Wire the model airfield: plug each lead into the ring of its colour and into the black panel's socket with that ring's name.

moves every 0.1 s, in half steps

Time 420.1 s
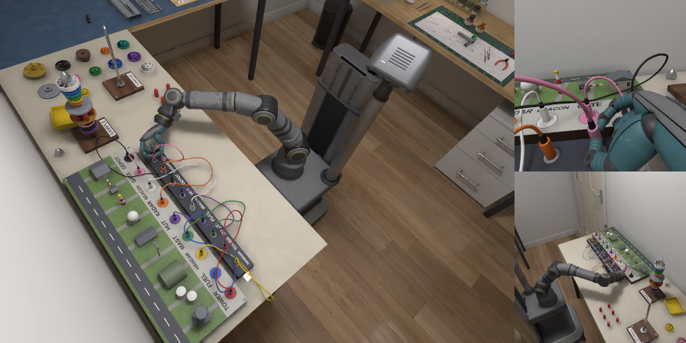C557 R445736408523563426405498469002t513529590i518548592m506538553e537708448

R506432516515500504500t501506497i499494497
R509430528524500508500t501503499i498496498
R512438535532500512500t501504498
R515454540539500515500t501504498m500500501
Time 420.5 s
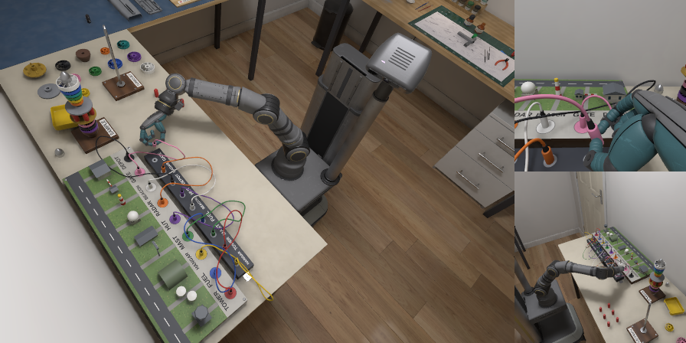C557 R447725414519575437405497469002t513528590i515549592m506538553e538707448

R517468539542498515500
R515484540543500514500
R514494539545500513500
R516500538546500515500
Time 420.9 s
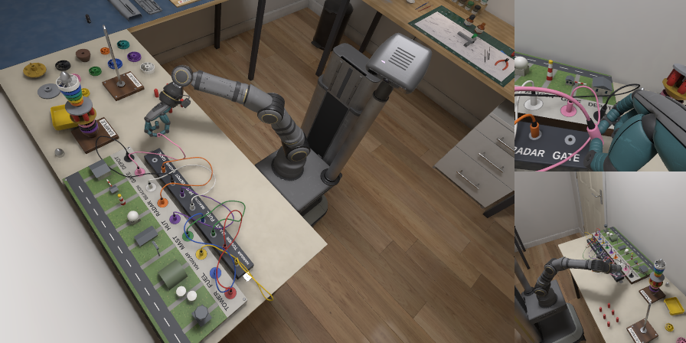C557 R449722421512590459405498468002t513528590i515548592m506538553e542705447

R516504538546498515500
R516506538544498516500
R514506539544500516500
R515506536544500516500
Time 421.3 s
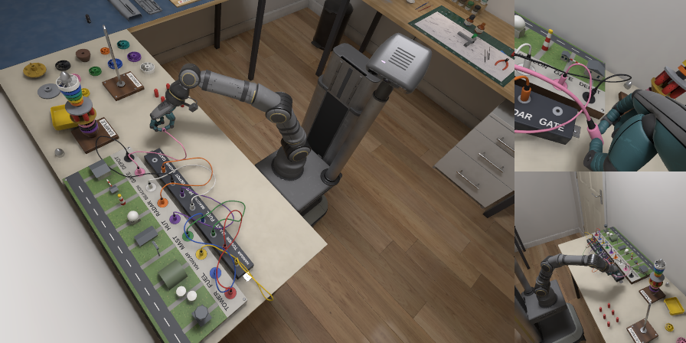C557 R452724429503599485406497467002t513528590i515548592m506538553e548702446

R516508538544500516500
R515510536545500513500
R516512538545500513500i501496497
R515516536546500515500t501504498
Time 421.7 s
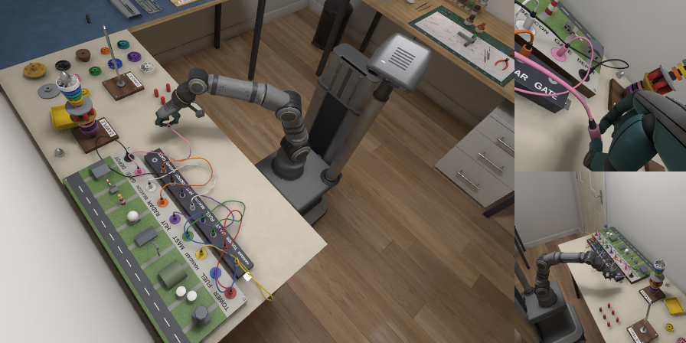C557 R454726436494599512406499466002t514528590i515548592m506538553e556699445

R516522538544498516500i501496498
R516530538544498516500
R514538539543500514500
R513552534542500513500t501503499i500497499
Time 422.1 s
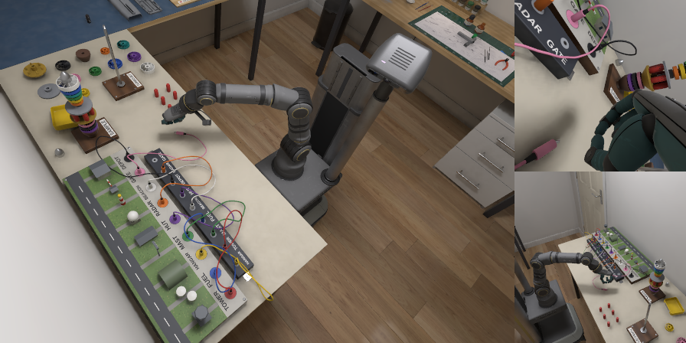C557 R457731444485591538406499465000t514532589i516545590m506538553e564696447

R511564531539500512500t501503499i500497499
R508558523528500510500t500502502i500498501m500499509
R504536514516500506500t500502502
Rt500503502
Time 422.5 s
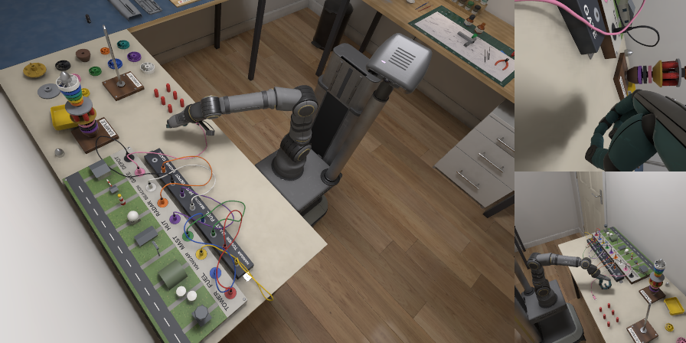C557 R458740448480583552406499465000t515534590i516544592m506537561e568695449

Rt500499500i500500501
Rt500502499i500497499m500500499
Ri501497498m500500497
R500506500501500502500t501505498i501495497
